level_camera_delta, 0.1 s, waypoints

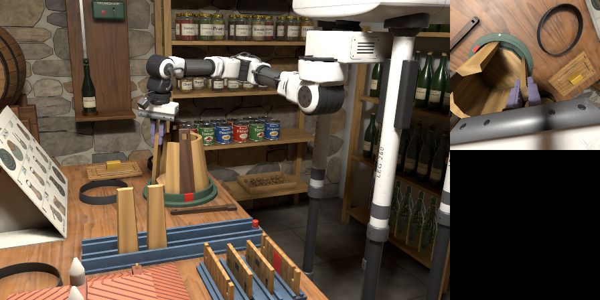R -203 332 1211, -9 99 8, -98 -10 17, 12. Base. Camera 502, 0 29 96, 100 -2 0

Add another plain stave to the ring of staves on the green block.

R505507499500500504488 B500500500
